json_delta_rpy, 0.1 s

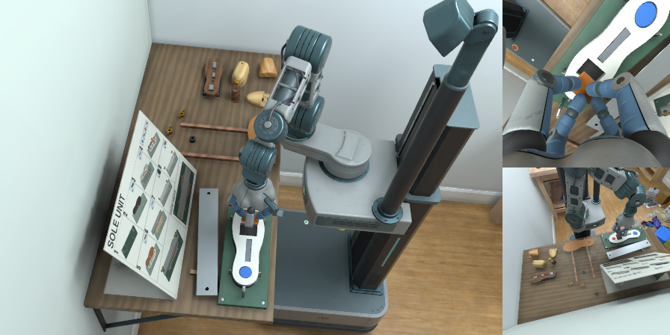R 332 235 102, 0 -1 -100, 100 -7 0, 28, tips 0 -24 157, 13 0 152, 0 23 157, -13 0 152. Base. Camera 364 986 1357, -1 -58 -81, -100 -7 7

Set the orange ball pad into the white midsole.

{"arm": {"position": {"x": 0.0, "y": 2.6, "z": -8.1}, "rotation": {"roll": 0.2, "pitch": 0.1, "yaw": 0.9}, "grip": 0.08}}
